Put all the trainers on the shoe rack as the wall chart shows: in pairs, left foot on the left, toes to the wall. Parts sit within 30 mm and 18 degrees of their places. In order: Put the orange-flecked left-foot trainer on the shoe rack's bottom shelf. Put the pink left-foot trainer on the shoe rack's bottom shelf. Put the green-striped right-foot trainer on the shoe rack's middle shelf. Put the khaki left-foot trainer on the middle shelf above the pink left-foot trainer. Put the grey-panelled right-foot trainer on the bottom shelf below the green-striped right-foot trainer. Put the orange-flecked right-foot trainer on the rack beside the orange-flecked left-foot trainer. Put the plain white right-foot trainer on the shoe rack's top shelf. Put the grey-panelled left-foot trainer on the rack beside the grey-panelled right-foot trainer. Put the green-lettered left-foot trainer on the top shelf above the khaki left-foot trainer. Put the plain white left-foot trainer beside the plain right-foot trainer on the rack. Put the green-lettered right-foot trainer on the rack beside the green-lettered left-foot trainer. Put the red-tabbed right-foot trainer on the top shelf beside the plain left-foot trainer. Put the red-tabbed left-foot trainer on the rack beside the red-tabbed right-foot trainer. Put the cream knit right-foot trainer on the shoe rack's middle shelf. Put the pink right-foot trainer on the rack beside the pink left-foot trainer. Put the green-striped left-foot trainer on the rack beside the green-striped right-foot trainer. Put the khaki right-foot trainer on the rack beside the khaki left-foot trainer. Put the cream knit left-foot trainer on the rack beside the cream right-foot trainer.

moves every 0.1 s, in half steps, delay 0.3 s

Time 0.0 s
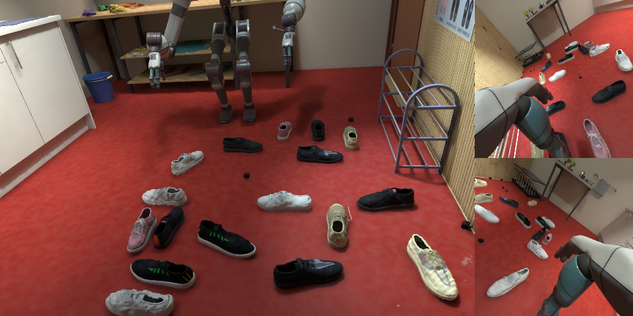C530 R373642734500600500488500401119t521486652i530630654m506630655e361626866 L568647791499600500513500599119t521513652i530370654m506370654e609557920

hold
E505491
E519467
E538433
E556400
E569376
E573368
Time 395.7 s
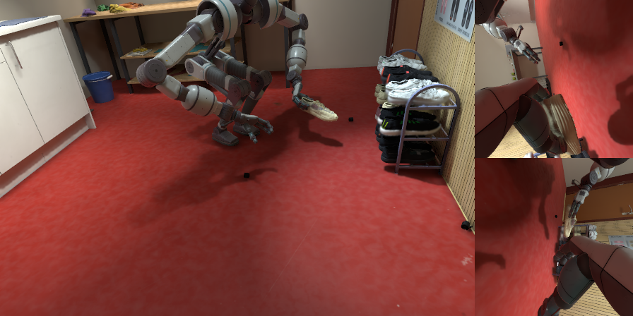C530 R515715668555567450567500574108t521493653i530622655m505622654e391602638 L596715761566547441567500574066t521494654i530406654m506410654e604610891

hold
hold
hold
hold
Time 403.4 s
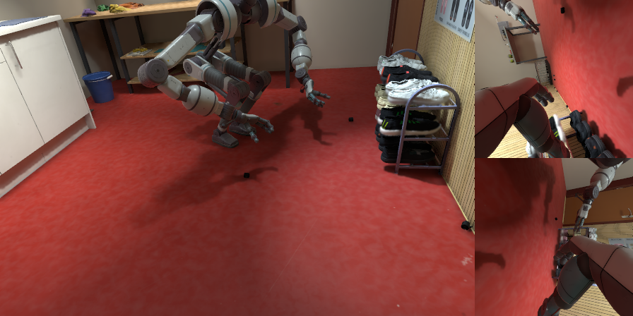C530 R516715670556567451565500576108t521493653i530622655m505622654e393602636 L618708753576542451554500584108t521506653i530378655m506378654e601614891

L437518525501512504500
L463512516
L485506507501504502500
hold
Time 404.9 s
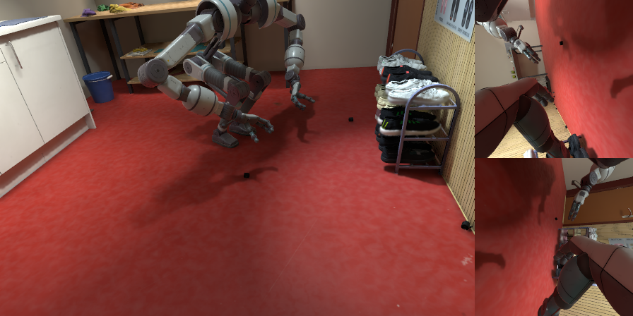C530 R516715670556567451566500576108t521493653i530622655m505622654e393602636 L596715762567547442566500575108t521506653i530378655m506378654e600610894

done
